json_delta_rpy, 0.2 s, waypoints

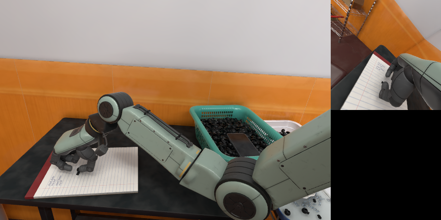R 337 626 24, 14 5 -99, -2 100 5, 8, tips 23 37 128, 24 76 130, 8 52 90, -13 49 80. Camera -137 355 470, 90 3 -43, 5 -100 5

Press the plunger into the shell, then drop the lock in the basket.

{"arm": {"position": {"x": -1.7, "y": -0.7, "z": -14.8}, "rotation": {"roll": 0.1, "pitch": 0.0, "yaw": 0.5}, "thumb": {"thumb_x": -0.3, "thumb_y": 0.0, "thumb_z": -0.3}, "index": {"index_x": -0.6, "index_y": -0.3, "index_z": 0.1}, "middle": {"middle_x": -0.5, "middle_y": 0.0, "middle_z": 0.0}, "ring": {"ring_x": 0.0, "ring_y": 0.0, "ring_z": 0.4}}}
